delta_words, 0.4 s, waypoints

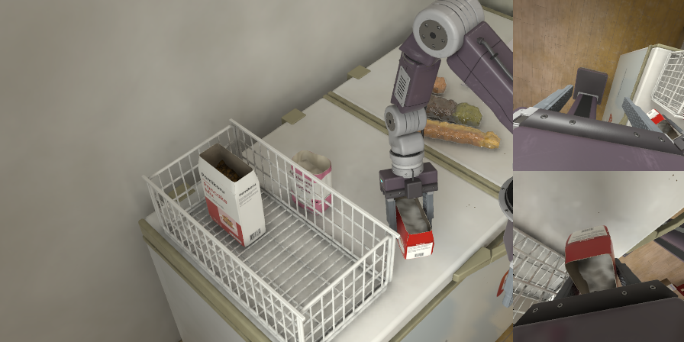R 226 1090 869, 5 94 -34, 99 0 14, 65. L 348 865 497, 0 100 0, -66 0 75, 110. Camera 1189, -7 71 70, 99 10 0

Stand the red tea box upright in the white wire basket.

R left 22 up 134 away 31 cw 11 close 2 L right 1 tipaway 0
